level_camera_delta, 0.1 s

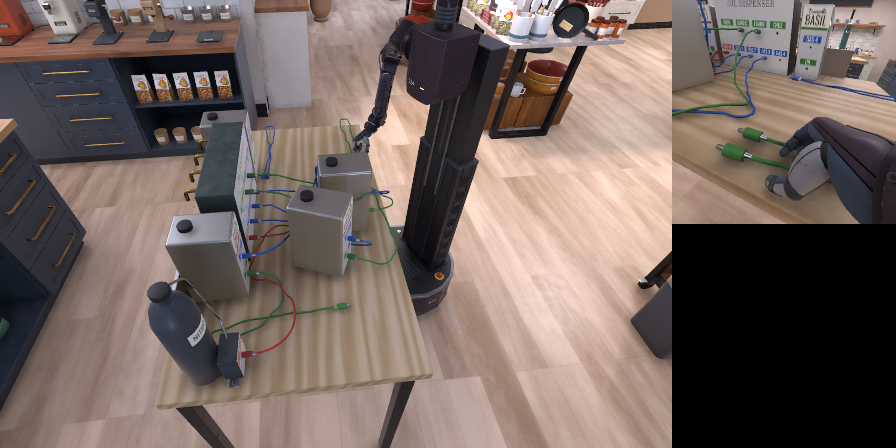R 110 958 1382, 6 82 -57, -99 -3 -15, 16, tips 14 20 104, 13 60 105, 5 37 62, -8 34 55, -18 33 50. Base. Camera 1830, 0 71 70, 100 0 0

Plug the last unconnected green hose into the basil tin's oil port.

R489502499500503500518t499487500i500511500m500500501l500500500 B500500500
